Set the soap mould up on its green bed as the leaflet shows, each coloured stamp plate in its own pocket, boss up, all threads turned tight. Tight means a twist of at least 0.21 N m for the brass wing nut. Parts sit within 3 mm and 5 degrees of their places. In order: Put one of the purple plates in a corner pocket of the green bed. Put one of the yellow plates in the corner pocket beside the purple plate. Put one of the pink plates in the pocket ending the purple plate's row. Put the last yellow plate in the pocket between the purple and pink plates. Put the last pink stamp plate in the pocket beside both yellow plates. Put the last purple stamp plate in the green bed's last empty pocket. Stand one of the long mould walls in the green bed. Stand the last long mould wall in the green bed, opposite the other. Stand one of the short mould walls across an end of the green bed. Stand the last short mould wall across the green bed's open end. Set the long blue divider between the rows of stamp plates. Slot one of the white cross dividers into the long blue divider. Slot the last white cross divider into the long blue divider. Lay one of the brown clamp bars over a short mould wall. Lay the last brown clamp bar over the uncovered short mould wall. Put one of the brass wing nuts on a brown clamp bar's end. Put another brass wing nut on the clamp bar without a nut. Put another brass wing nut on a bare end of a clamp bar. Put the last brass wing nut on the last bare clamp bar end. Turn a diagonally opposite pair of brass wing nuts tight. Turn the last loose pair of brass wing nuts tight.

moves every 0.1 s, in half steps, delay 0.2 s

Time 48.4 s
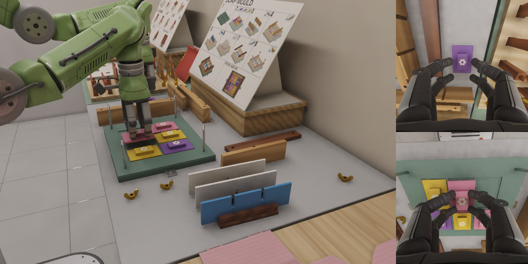C527 R460588425501600500463500593020t518482646i518518646m482519646r482482646e412541367 L452587508499600500458499591032t518524646i518476647m482476646r482524646e388527464

hold
hold
hold
hold
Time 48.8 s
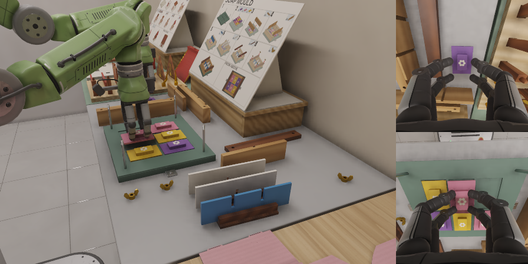C527 R460589425501600500463500593020t518482646i518518646m482518646r482482646e412541366 L451588508500600500458500591032t518524646i518476647m482476646r482524646e388528464

L497498499
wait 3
R502506499 L497512499
R502512499 L497524499
R501516497 L497534499
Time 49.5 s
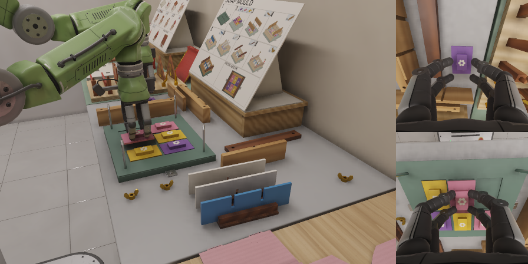C527 R460589425501600500463500593020t518482646i518518646m482518646r482482646e412541366 L451588508500600500458500591032t518524646i518476647m482476646r482524646e388528464

R499518498501500502500 L499536498
R499514498 L499530498
R499508498500500500500 L499518498
L499506498
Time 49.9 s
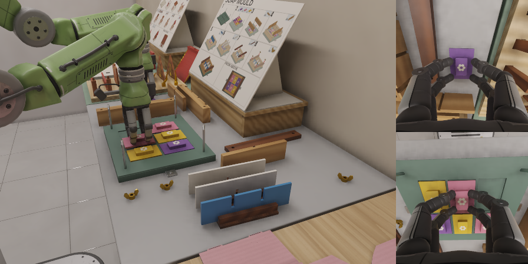C527 R460592425500600500463500593020t518482646i518518646m482518646r482482646e412542366 L451594508500600500458500591032t518524646i518476647m482476646r482524646e388530464

L497502499
hold
hold
hold
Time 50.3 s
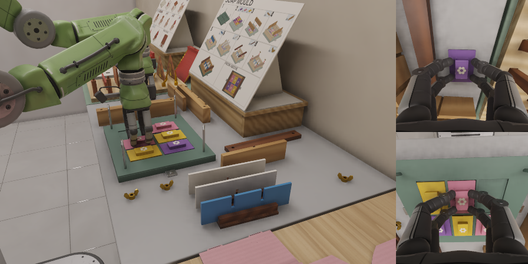C527 R460593425500600500463500593020t518482646i518518646m482518646r482482646e412542366 L451597508500600500458500591032t518524646i518476646m482476646r482524646e388530464

R497502499t500506498i500491497m500490497r500510497 Lt500495500i500505500m500504500r500496500
Rt500501500i500499500m500499500r500501500
Rt500499500i500501500m500501500r500499500 Lt500495500m500505500r500496500
R499502498t500499500i500502500m500502500r500499500 Lt500495500i500505500m500504500r500496500
R499500498t500498500i500502500m500502500r500498500 Lt500501500m500504500r500496500
R499498498t500497500i500503500m500503500r500497500 Lt500501500i500499500m500499500r500496500
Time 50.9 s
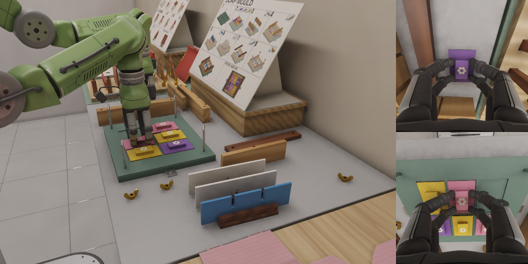C527 R460593425500600500463500593023t518481647i518520646m482520647r482481647e412542366 L451597508500600500458500591025t518520647i518479646m482479646r482521646e388530465

R499488498t500491500i500509500m500509500r500490500 Lt500496499i500504499m500504499r500496499
R500474500500498500500t500489500i500510500m500512500r500488500 Lt500490497i500511496m500511496r500489496
R502452496500492500500t500492500m500509500r500491500 L499502498t500486495i500518493m500519493r500483493
R506432490500480500500m500504500 L499498498i500519493m500519493r500482493
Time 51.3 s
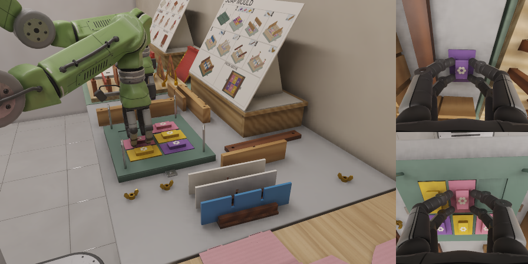C527 R460591425500600500463500593036t518474647i518526646m482526647r482475647e412542366 L451597508500600500458500591023t518519647i518480647m482480647r482519646e388530464

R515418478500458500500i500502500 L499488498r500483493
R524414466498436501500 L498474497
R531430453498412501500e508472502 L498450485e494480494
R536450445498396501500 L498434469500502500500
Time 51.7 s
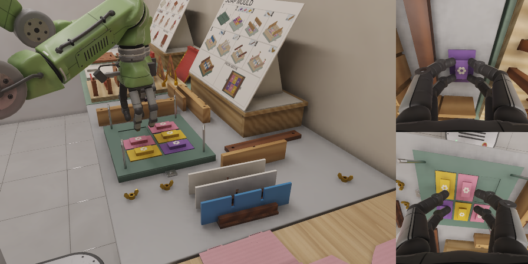C527 R463577422501600501443500582047t518468647i518532646m482532647r482468647e413538367 L451595508500600500458500591020t518518646i518481646m482481646r482518646e388530464

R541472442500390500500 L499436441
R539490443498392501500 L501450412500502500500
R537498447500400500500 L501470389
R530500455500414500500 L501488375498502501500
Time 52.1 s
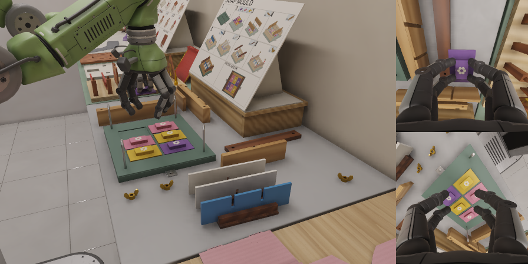C527 R471568411499600501402499522047t518468647i518532646m482532647r482468647e414532366 L451583500500600500459500591020t518518646i518481646m482481646r482518646e386527461

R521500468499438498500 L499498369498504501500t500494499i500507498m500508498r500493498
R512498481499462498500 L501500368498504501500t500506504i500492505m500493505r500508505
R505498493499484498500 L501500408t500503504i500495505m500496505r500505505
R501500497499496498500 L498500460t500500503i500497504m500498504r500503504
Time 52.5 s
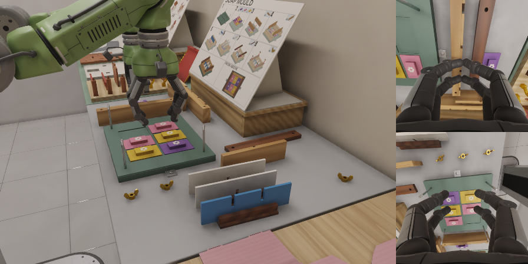C527 R477568403499600500406499467047t518468647i518532646m482532647r482468647e414528365 L452580474500600501461499592000t518507643i518495642m482494642r482506642e379527454

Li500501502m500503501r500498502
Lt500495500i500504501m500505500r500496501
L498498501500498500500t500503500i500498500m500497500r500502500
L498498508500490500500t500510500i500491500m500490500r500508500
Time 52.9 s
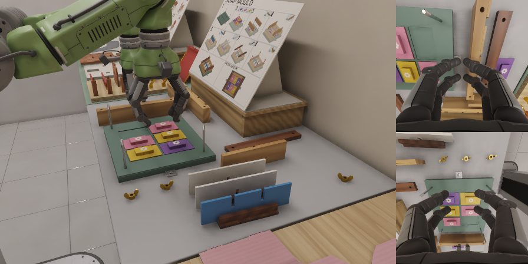C527 R478568402499600500407499463047t518468647i518532646m482532647r482468647e415527365 L453580465500600501461499592002t518509647i518490647m482491647r482510647e377528453

L495498519500476500500t500516500i500485500m500484500r500514500
L493500541500454500500t500517500i500482500m500482500r500517500
L491500561500432500500t500516500i500482500m500482500r500518500
L489500578500412500500
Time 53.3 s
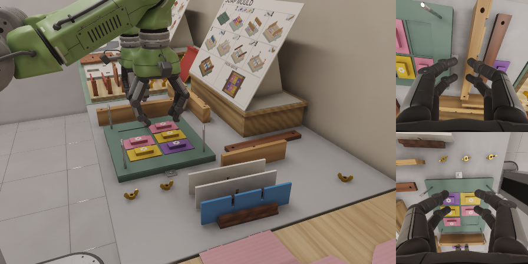C527 R478568402500600500407499463047t518468647i518532646m482532647r482468647e414527365 L452580468499600500450500586022t518520647i518481647m482481647r482518647e378528453

L488498588502400499500
L486498593502396499500
L487500590500396500500
L488502580500406500500
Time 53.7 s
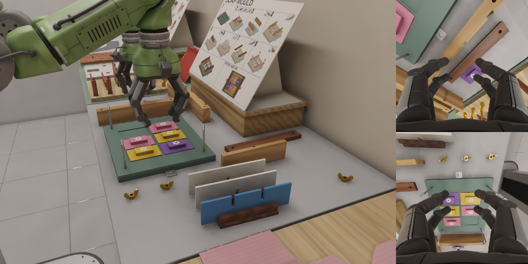C527 R478568402500600500407499463047t518468647i518532646m482532647r482468647e414527365 L450580485500600500407500537050t518533647i518467647m482467647r482533647e380530455

L488508569503422501500
L490522547503444501500
L495536528502466499500
L497536511502484499500
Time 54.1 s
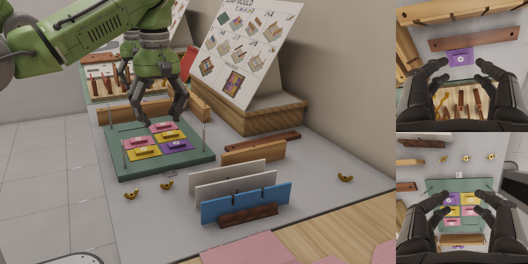C527 R478568402500600500407499463047t518468647i518532646m482532647r482468647e414527365 L447582502500600499404499474051t518533647i518466647m482466647r482534647e383532460

L498526504
L499512498
hold
hold
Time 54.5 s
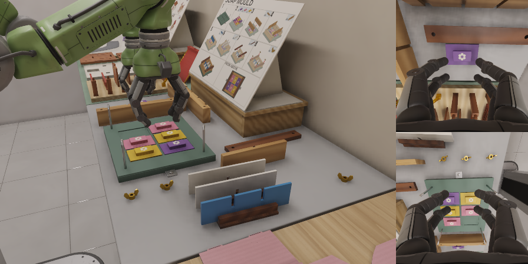C527 R478568402500600500407499463047t518468647i518532646m482532647r482468647e414527365 L447589504500600500407499463051t518533647i518466647m482466647r482534647e384534461

hold
hold
L497510499
L495522498502498499500
L495530498
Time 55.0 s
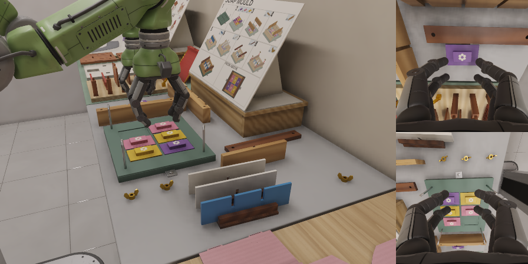C527 R478568402500600500407499463047t518468647i518532646m482532647r482468647e414527365 L447589504500600500407500463051t518533647i518466647m482466647r482534647e384534461

L497530499
L500524500499500498500
L500516500
hold
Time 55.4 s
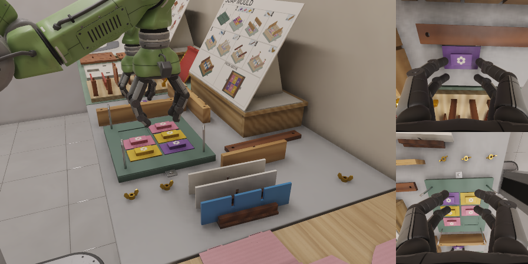C527 R478568402500600500407499463047t518468647i518532646m482532647r482468647e414527365 L446595504500600501407500463051t518533647i518466647m482466647r482534647e383536461

L496502498
hold
hold
hold
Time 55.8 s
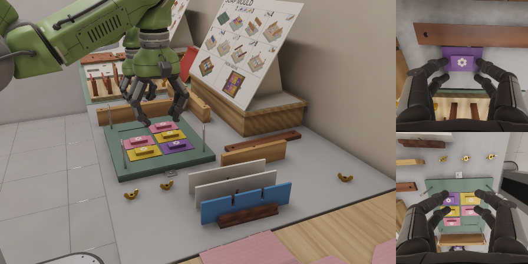C527 R478568402500600500407500463047t518468647i518532646m482532647r482468647e414527365 L447597504501600500407501463051t518533647i518466647m482466647r482534647e383536461

Lt500494500i500506500m500505500r500494500
Li500505500
L497502499i500505500m500505500r500494500
Lt500494500i500505500m500506500r500494500
Li500501500m500506500
Lt500496499i500505499m500504499r500495499
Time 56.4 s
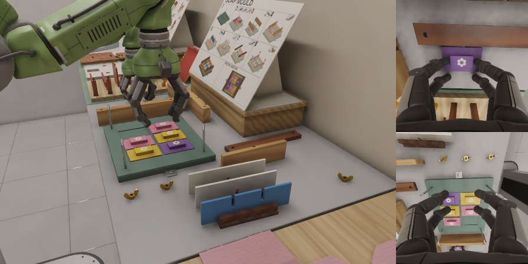C527 R478568402500600500407500463047t518468647i518532646m482532647r482468647e414527365 L447597504501600500407501463043t518529647i518470647m482470647r482528647e383536461

L498498501t500492498i500513497m500509497r500490497
L497494502t500488496i500520494m500515495r500484494
L497484502t500487496i500520494m500514495r500486495
L497474499t500484495i500521493m500511496r500489496
